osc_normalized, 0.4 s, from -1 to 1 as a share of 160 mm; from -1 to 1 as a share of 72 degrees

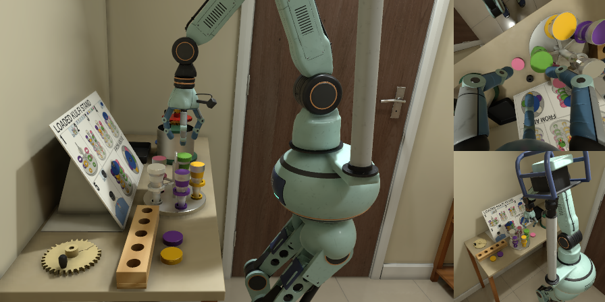R 369 8 969, 0 1 -100, 85 53 0, 62, tips 0 -39 147, 34 20 147, -34 20 147. Base. Camera 349 1044 1292, -10 -94 -33, -99 9 7

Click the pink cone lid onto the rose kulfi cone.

[0.013, -0.073, -0.082, -0.001, -0.004, 0.227, 0.12, 0.000, 0.000, 0.000, 0.000, 0.000, 0.000, 0.000, 0.000, 0.000, 0.000, 0.000, 0.000]
